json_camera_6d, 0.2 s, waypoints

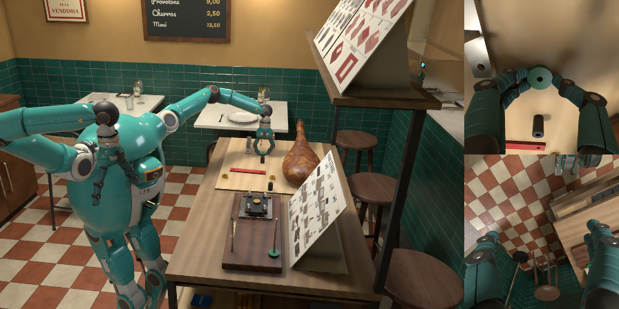R -346 104 1124, -1 91 42, 49 -36 79, 126, tips 0 -75 146, 12 74 147, -12 74 147. L 172 -13 2071, -1 91 41, 99 6 -10, 31, tips 0 24 145, 12 -25 146, -12 -23 147. Base. Camera 1767, 1 -91 -42
{"right": {"position": [-0.346, 0.104, 1.124], "rotation": [-0.869, -0.219, 0.444, 0.494, -0.358, 0.792], "gripper": 0.126, "thumb": [0.000, -0.075, 0.146], "index": [0.012, 0.074, 0.147], "middle": [-0.012, 0.074, 0.147]}, "left": {"position": [0.172, -0.013, 2.071], "rotation": [0.113, -0.411, 0.905, 0.994, 0.057, -0.098], "gripper": 0.031, "thumb": [0.000, 0.024, 0.145], "index": [0.012, -0.025, 0.146], "middle": [-0.012, -0.023, 0.147]}, "base": [0.000, 0.000, 0.000]}

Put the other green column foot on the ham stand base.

{"right": {"position": [-0.346, 0.103, 1.124], "rotation": [-0.869, -0.219, 0.443, 0.494, -0.361, 0.791], "gripper": 0.126, "thumb": [0.000, -0.075, 0.146], "index": [0.012, 0.074, 0.147], "middle": [-0.012, 0.074, 0.147]}, "left": {"position": [0.172, -0.021, 2.067], "rotation": [0.112, -0.403, 0.908, 0.994, 0.059, -0.097], "gripper": 0.015, "thumb": [0.000, 0.015, 0.143], "index": [0.012, -0.019, 0.145], "middle": [-0.012, -0.017, 0.145]}, "base": [0.000, 0.000, 0.000]}
